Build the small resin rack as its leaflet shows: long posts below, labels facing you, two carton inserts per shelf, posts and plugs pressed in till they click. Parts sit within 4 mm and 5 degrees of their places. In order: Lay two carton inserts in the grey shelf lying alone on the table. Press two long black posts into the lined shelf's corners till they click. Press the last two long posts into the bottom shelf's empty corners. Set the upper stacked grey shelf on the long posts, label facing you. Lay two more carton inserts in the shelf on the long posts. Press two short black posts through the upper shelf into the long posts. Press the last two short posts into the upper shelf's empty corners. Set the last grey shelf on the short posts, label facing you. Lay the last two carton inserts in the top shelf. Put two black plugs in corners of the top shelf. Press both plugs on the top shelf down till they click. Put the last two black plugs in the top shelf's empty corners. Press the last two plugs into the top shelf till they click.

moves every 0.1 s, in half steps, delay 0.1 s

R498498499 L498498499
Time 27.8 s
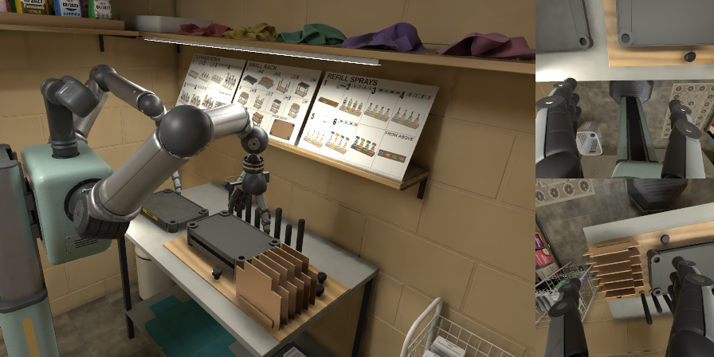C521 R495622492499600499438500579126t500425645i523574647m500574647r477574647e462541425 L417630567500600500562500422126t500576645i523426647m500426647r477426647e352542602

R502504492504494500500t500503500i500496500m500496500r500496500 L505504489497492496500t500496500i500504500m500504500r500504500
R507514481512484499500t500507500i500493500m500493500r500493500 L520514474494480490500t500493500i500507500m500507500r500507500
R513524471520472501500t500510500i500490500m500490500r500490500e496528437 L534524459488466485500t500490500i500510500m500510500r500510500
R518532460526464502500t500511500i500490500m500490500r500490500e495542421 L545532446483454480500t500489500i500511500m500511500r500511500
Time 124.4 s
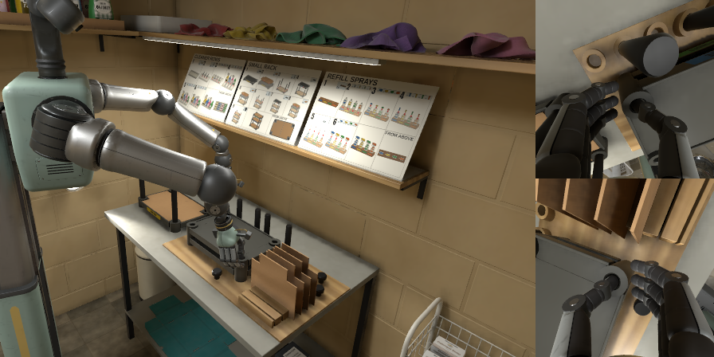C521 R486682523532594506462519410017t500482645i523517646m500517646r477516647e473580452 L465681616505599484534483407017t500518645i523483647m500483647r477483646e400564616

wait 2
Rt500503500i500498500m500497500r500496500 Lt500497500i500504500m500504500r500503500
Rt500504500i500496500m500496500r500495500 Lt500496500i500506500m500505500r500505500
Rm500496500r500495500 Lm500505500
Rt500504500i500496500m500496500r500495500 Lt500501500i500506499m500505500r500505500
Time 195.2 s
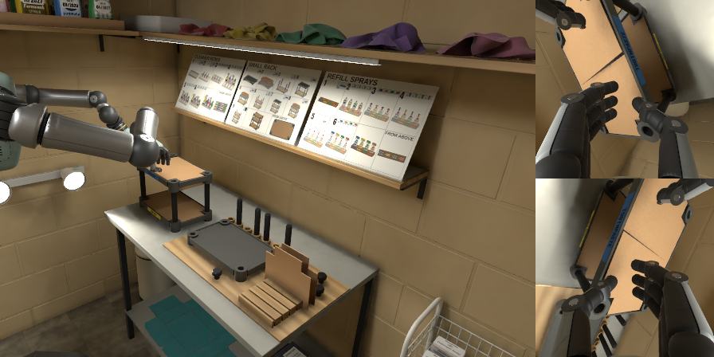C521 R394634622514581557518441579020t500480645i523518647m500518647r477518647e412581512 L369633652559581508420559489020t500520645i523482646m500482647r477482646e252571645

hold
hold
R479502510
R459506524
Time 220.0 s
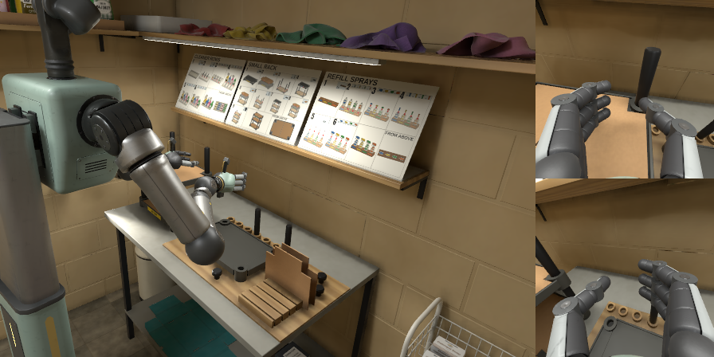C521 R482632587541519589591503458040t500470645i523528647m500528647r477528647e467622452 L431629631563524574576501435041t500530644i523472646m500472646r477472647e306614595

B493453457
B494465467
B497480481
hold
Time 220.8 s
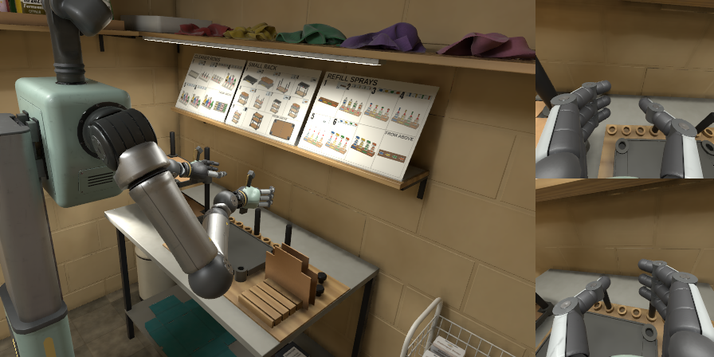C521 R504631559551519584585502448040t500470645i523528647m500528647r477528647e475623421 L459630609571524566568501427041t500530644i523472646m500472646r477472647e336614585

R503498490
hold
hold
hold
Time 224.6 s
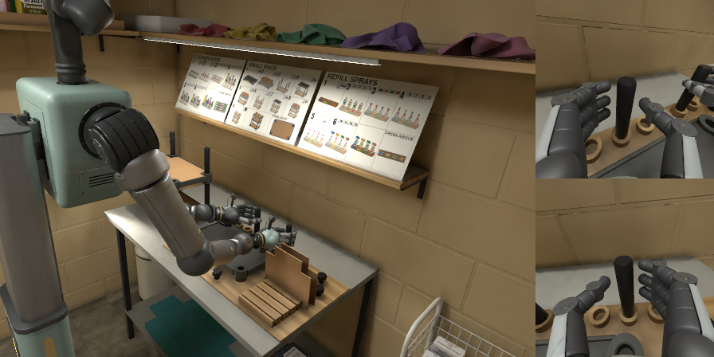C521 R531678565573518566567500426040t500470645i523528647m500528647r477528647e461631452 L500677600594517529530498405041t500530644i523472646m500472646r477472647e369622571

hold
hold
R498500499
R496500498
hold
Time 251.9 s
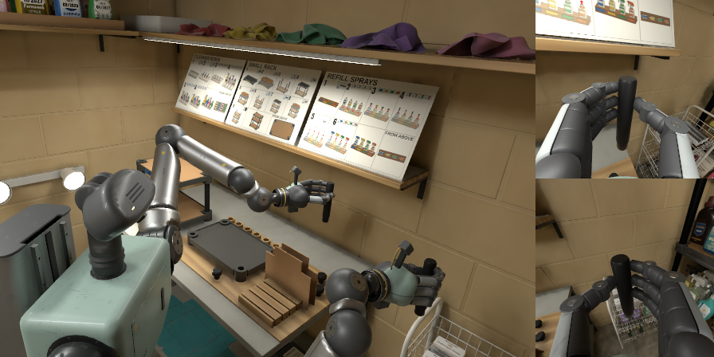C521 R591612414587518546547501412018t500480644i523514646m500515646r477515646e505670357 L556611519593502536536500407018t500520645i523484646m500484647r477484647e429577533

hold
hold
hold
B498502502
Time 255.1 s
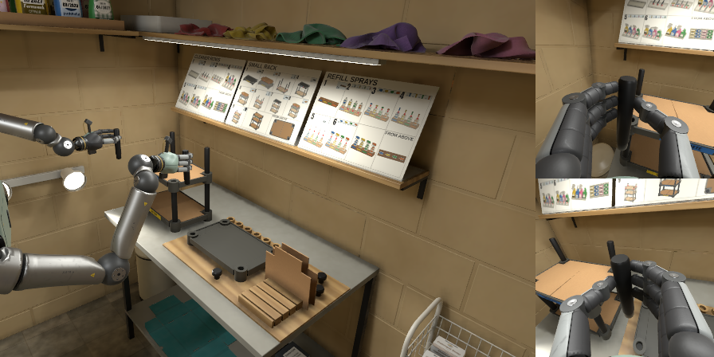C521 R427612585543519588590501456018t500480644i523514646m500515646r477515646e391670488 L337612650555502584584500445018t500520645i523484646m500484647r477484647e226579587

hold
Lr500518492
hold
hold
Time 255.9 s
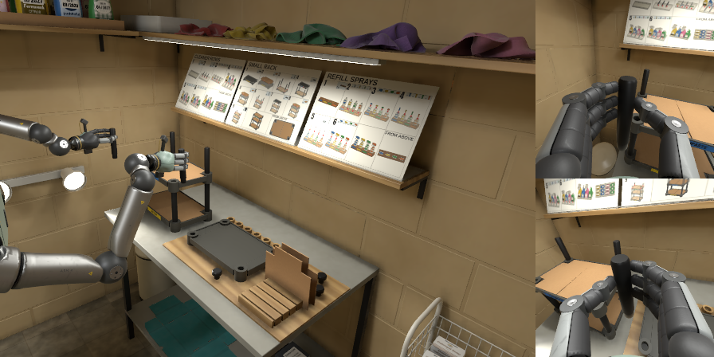C521 R425612587542518589590501457018t500480644i523514646m500515646r477515646e388670489 L334612650554502584584500446018t500520645i523484646m500484647r477485647e222579586

hold
hold
R487500512i500484493 L518500509
R474502529 L541502525
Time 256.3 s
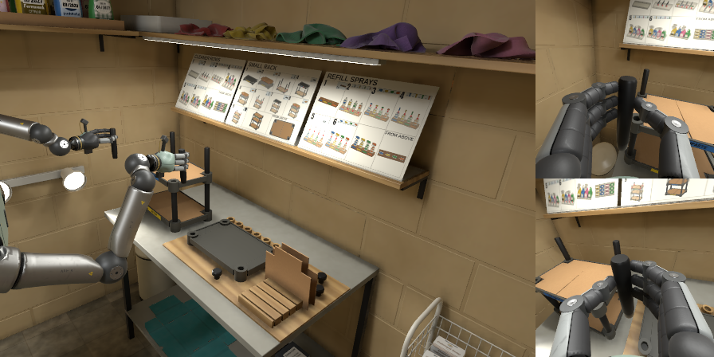C521 R425612587543518589590501457018t500480644i523514646m500515646r477515646e388670489 L334612651554502584584500446018t500520645i523484646m500484647r477485647e222579587

R466504545501502498500 L561504540
R460504558 L570506547502502501500
R453506566e510480503 L571506549
R453504566 L562504549
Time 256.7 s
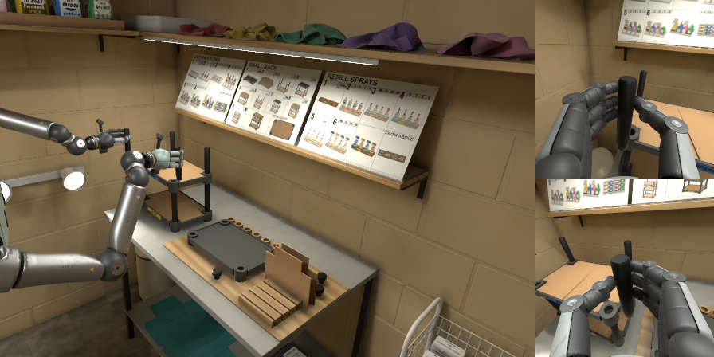C521 R417614599543518588590500456018t500480644i523514646m500515646r477515646e388668490 L348613660555502584584500445018t500520645i523484646m500484647r477485647e234578595

R464502549 L547502535
R476500530 L530498520
R488500510 L512496506
hold
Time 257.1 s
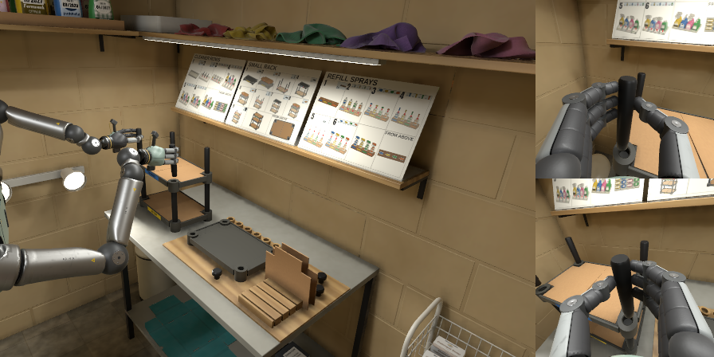C521 R410615609543518588590500456018t500480644i523514646m500515646r477515646e388664493 L358614668555502584584500445018t500520645i523484646m500484647r477485647e246578599

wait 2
R499498497
hold
R497496496 L497494496
R496494496 L494494495
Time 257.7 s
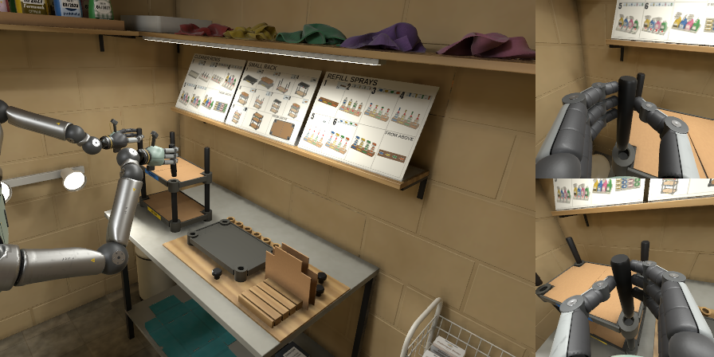C521 R410615609543518588590500456018t500480644i523514646m500515646r477515646e388664493 L358614668555502583583500445018t500520645i523484646m500484647r477485647e246578600

R496492496 L494494495
hold
hold
hold
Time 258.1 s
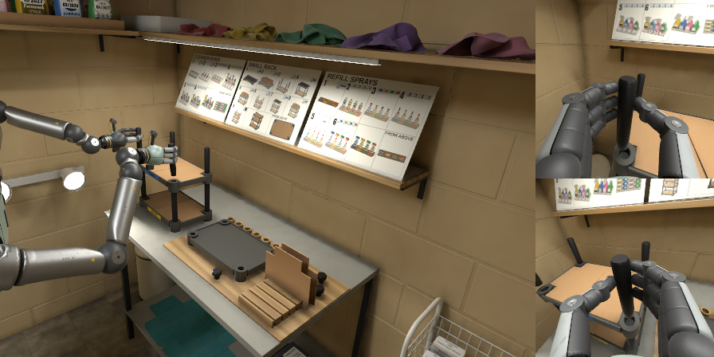C521 R409614609543518588590500456018t500480644i523514646m500515646r477515646e388663493 L357614668555502583583500445018t500520645i523484646m500484647r477485647e245578599

R502512496501500503500 L504508493502500501500m500517494
R503524495501500507500 L506520488504500500500
R503526495 L505524489
R502524496 L501520494
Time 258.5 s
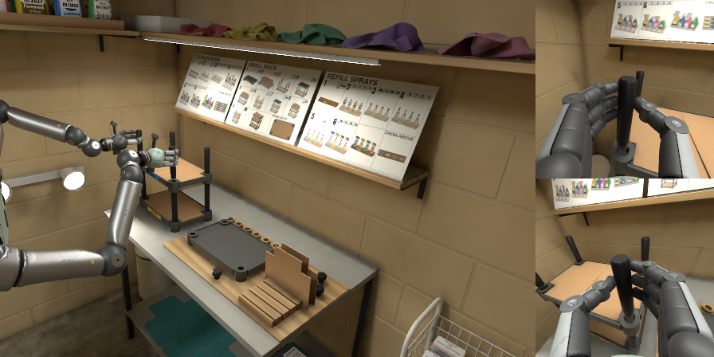C521 R410618609543519588590503456018t500480644i523514646m500515646r477515646e388666493 L358617666555501583583501445018t500520645i523484646m500484647r477485647e247578600

R500520496499500502500 L498518495
R498518495 L498516495
L499510497
R499502497
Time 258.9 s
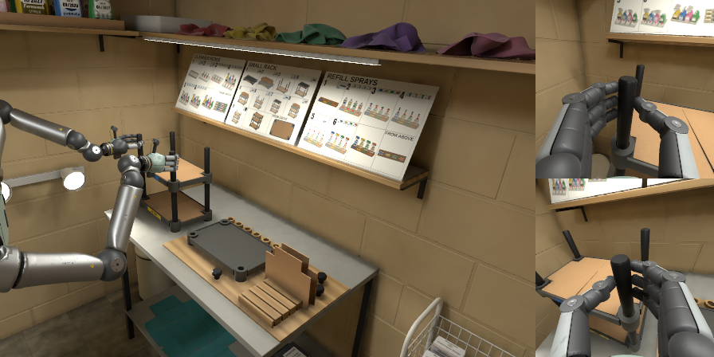C521 R410623609542520588590504456018t500480644i523514646m500515646r477515646e387669491 L358621666555500583583501445018t500520645i523484646m500484647r477485647e248579601

Re506494496
hold
hold
R499508497 L499508497
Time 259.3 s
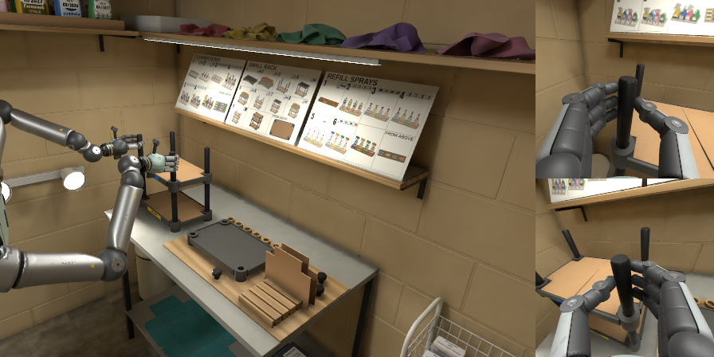C521 R410623609543520588590504456018t500480644i523514646m500515646r477515646e388668490 L358622666555500583583501445018t500520645i523484646m500484647r477485647e248579601

R499520497 L499520497
R499526497 L500526496
R502524496 L498524495
R503526499 L498524499
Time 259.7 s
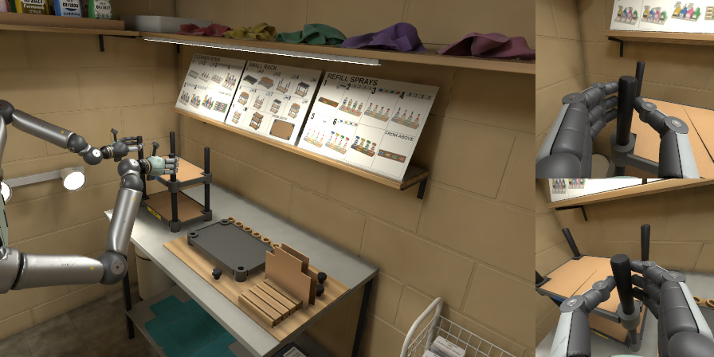C521 R410625608542519589590504456018t500480644i523514646m500515646r477515646e389670489 L358624666555499583584501445018t500520645i523484646m500484647r477484647e250580602

L501524503
Rt500528486i500485494m500484493 Li500515494m500518492r500517493
hold
R504520502 L500520500
R504506502 L500506500
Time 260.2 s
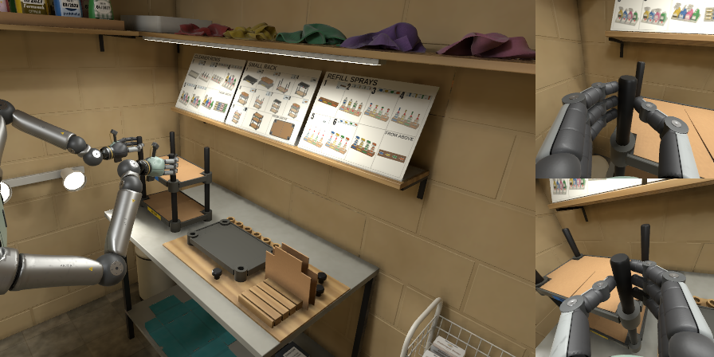C521 R410625608542518589590504456018t500480644i523514646m500515646r477515646e389671488 L358624666555498584584500445018t500520645i523484646m500484647r477484647e251580602

R504494502 L500492500
R502492501 L499490497
R500492496
hold
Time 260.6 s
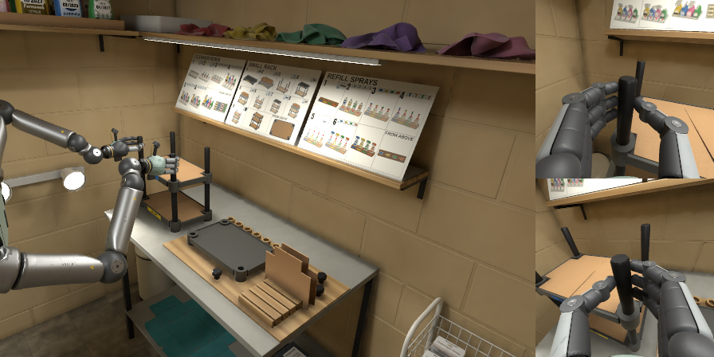C521 R410625609542520588590504456018t500480644i523514646m500515646r477515646e388670490 L359624667555501583583501445018t500520645i523484646m500484647r477485647e249580602

hold
hold
R498500495 L497498496
R498504495 L497504496
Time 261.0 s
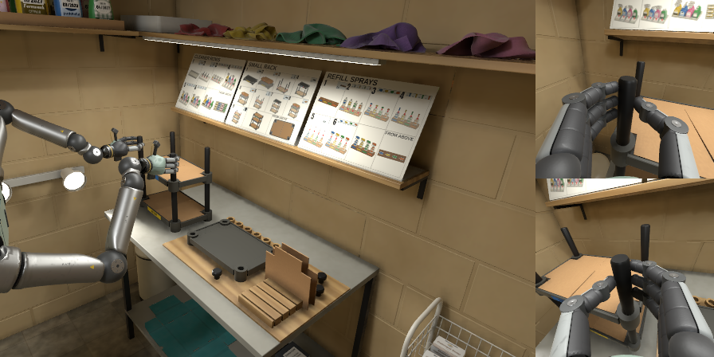C521 R410625609542520588590504456018t500480644i523515646m500515646r477515646e388670490 L359624666555501583583501445018t500520645i523484646m500484647r477485647e249580602

R498504495
hold
hold
R499494497 L499492497
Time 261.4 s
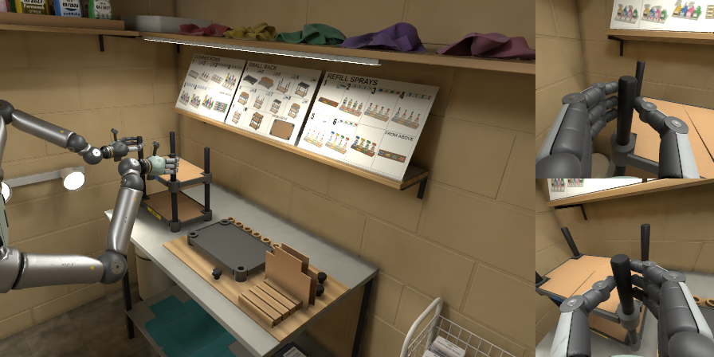C521 R410625609542520588590504456018t500480644i523515646m500515646r477515646e388670490 L358624666555500583583501445018t500520645i523484646m500484647r477485647e249580602

R499488497 L499486497
R500486496e506490501 L499484497
R498490495
hold
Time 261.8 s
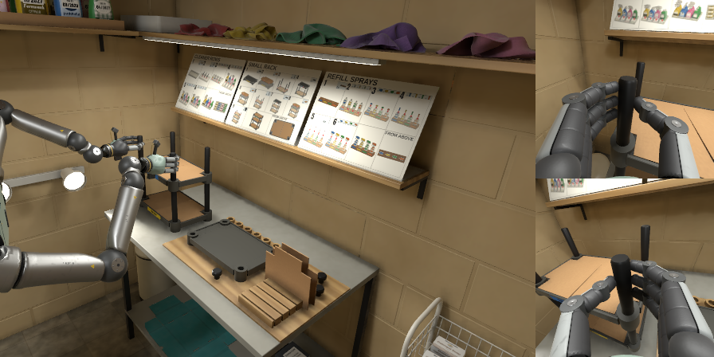C521 R410624609542520588590504456018t500480644i523515646m500515646r477515646e388669490 L359623667555501583583501445018t500520645i523484646m500484647r477485647e249580601

hold
hold
R498504495 L498504495
R498510495 L498510495
R500508496 L499506497
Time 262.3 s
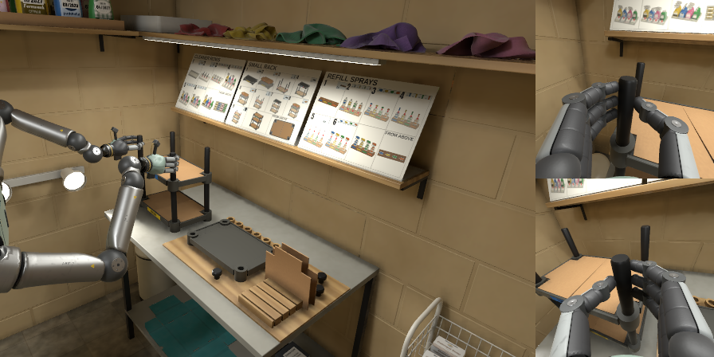C521 R410624609542520588590504456018t500480644i523515646m500515646r477515646e388669490 L358623666555501583583501445018t500520645i523484646m500484647r477485647e249580601

hold
L501500498
hold
Rt500522491i500488496m500488496r500490497 Lt500477489i500511496m500514495r500513495
Rt500508498i500496499m500496499r500496499 Lt500492498i500504499m500505499r500505499
Rt500499500i500501500m500501500r500501500 Lt500501500i500499500m500499500r500499500
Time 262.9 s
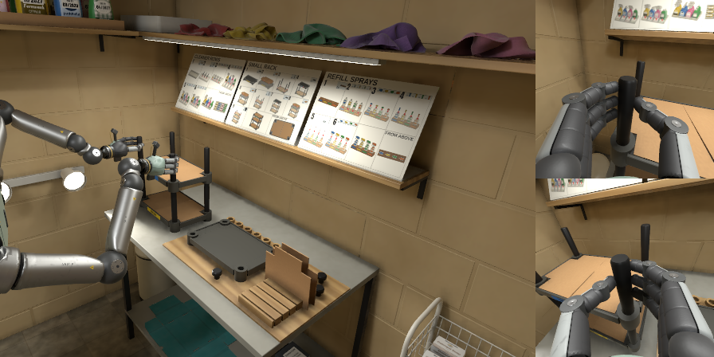C521 R410625609542520588590503456019t500479644i523515647m500516647r477515646e389670489 L358624666555500583583501445020t500521645i523483646m500484647r477484647e249580602

hold
Ri500501500m500501500r500501500 Lt500501500i500499500r500499500
Rt500500499i500501500m500501500r500501500 Lm500499500
Rt500498500i500503500m500503500r500503500 Lt500503500i500497500m500497500r500497500
Rt500493500i500509500m500509500r500510500 Lt500507499i500493499m500491499r500491499
Rt500490500i500511500m500510500r500511500 Lt500510499i500490500m500489499r500488499
Rt500489500 Lt500507499i500492500m500492499r500491499
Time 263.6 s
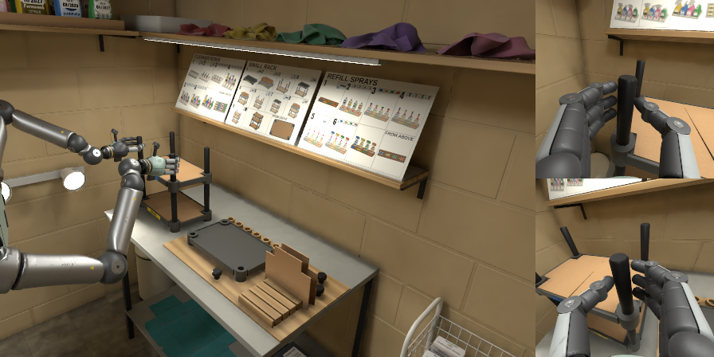C521 R410626609542520588590504456027t500475644i523519647m500520647r477519646e389670489 L359625666555501583583501445027t500525645i523480646m500480647r477480647e250580602

Rt500495501 Lt500503500m500496500r500496500
Rt500500501
R496496494t500503501 L496496494
R491494482t500503500 L489496481t500499500
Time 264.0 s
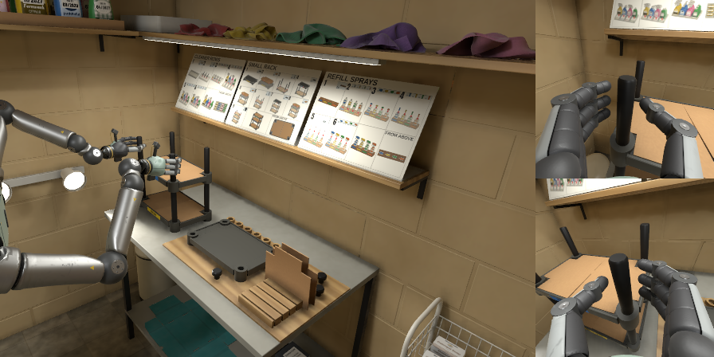C521 R410626609542520588590504456043t500467645i523527647m500527647r477528646e389670489 L359624666555500583583501445041t500531644i523472646m500472646r477472646e250580602

R484490465 L480498468
R476488450 L471498452
R472492441 L471500438496502503500
R474522440498506508500t500501500e481538488 L487516428487506512500
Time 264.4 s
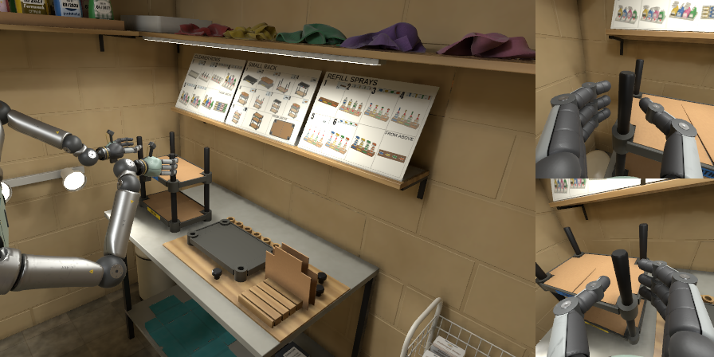C521 R407624602542520588590504456040t500469645i523528647m500528647r477528646e387674488 L354625660555500583583501445041t500530645i523472646m500472647r477472646e245580601

R479556444495514513500e480548477 L507532423478510520500
R483578449494518517500e478558469 L520546420470514528500e523478489
R486584453495518520500 L525550423467514530500e525484495
R485586450494520521500 L524548420464514531500e528484494
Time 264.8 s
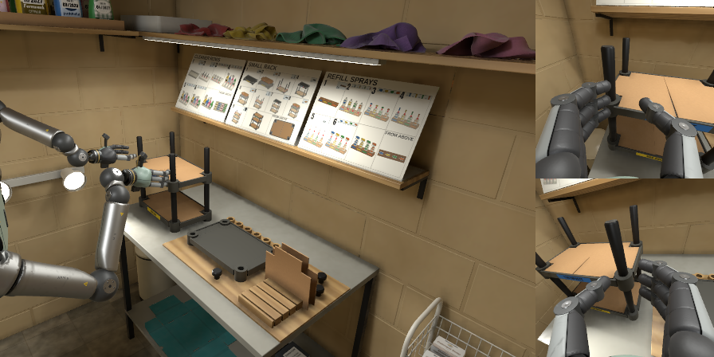C521 R402634590548526584585510449040t500470645i523528647m500528647r477528646e382685484 L355632644560520577579504438041t500530645i523472646m500472647r477472646e245577598

R490580448493520519500 L522546417464514531500e527494500
R500566437493518519500 L518540411465516529500e523492498
R510552427493518519500e467546468 L511534407465516529500e522494500
R521534419495518520500 L502524403467516530500e520496501
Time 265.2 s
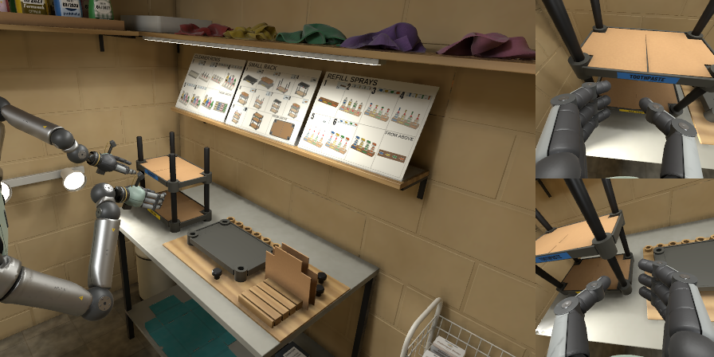C521 R400652578554537575575519437040t500470645i523528647m500528647r477528646e380694475 L359643626559552561571504429041t500530645i523472646m500472647r477472646e250575598

R531520412493518519500 L494518401468514529500e516490495
R537508409494516517500 L491512402471514526500e516482486
R541502406495516515500 L490508401471514526500e519490494
R542502407495516515500 L490508403471514526500e523500503
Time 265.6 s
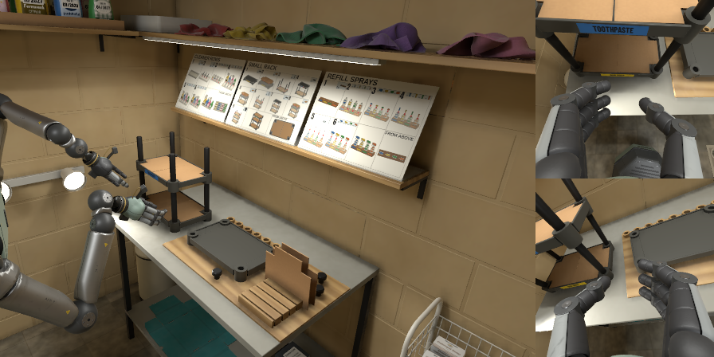C521 R406658560557548567563526427040t500470645i523528647m500528647r477528646e367704473 L358649605550576541562501422041t500530645i523472646m500472647r477472646e253572596

R543502410495516515500 L490510405470514525500e527496500
R537502422495514513500 L491508419476512521500e524492497
R529498438495512511500 L495504435481508515500
R515498465 L498502463489504508500
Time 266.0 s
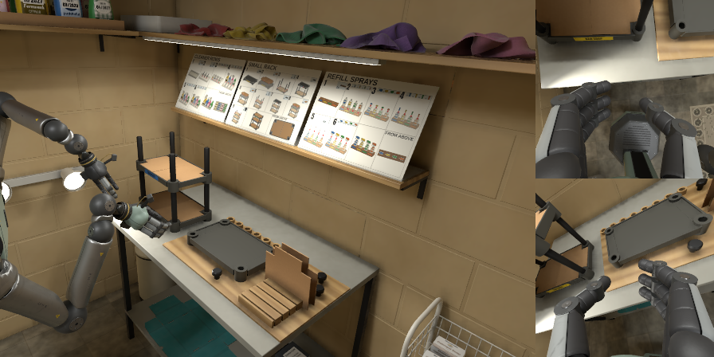C521 R415659541558557559552530420040t500470645i523528647m500528647r477528646e359706476 L355651585538591520555496416041t500530645i523472646m500472647r477472646e258571595

L499500488
R499498497500502500500
hold
hold
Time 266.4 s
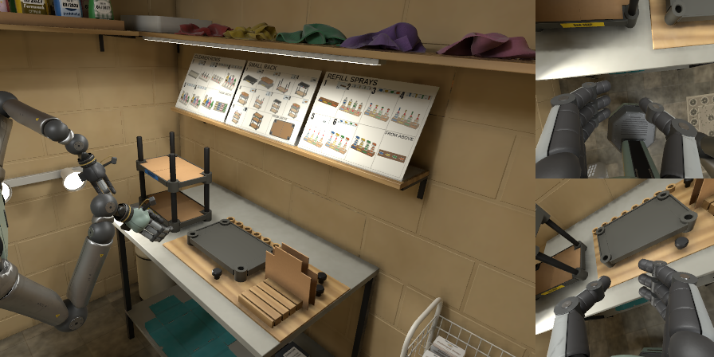C521 R417659536558559556548530418040t500470645i523528647m500528647r477528646e359706477 L354652580534593515554494416041t500530645i523472646m500472647r477472646e260570595

hold
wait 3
L501498498
hold
hold
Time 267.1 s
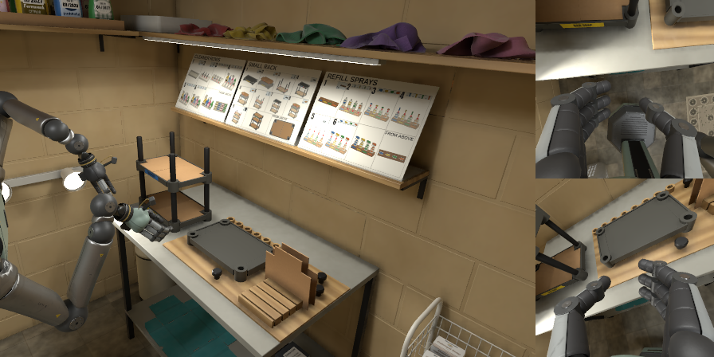C521 R417659536558559556548530418040t500470645i523528647m500528647r477528646e359706476 L354652580535593515554494416041t500530645i523472646m500472647r477472646e260570595

hold
B502499500
B509495499
B518490498
B528485498
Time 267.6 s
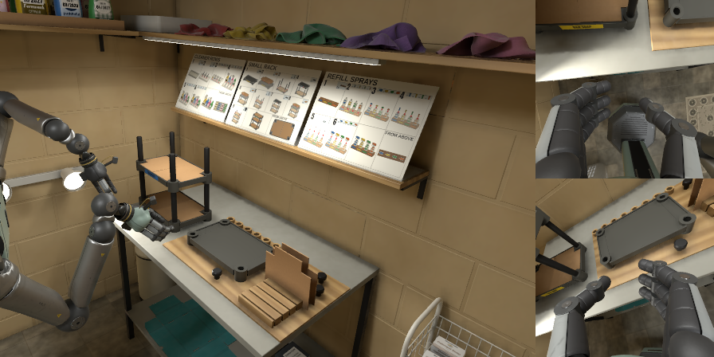C521 R419658536559559556548530418040t500470645i523528647m500528647r477528646e361706476 L357651581535592515553493416041t500530645i523472646m500472647r477472646e262570595

L506502496 B536481497
B544477496
B549474495
B554471495
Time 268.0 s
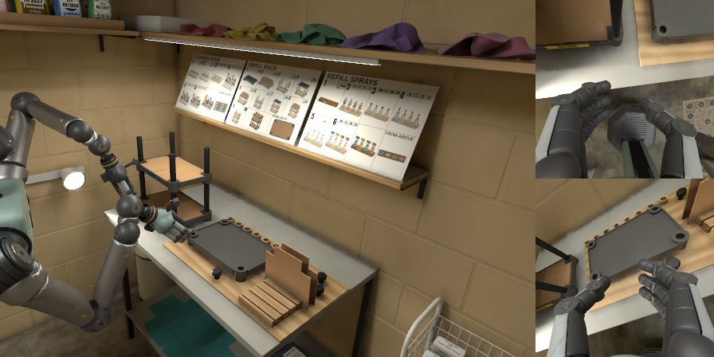C521 R440659536559559555547530417040t500470645i523528647m500528647r477528646e378706477 L378652581535593515553494415041t500530645i523472646m500472647r477472646e280570596

B557470495
B558469494
B558469494
L499498497 B556470495
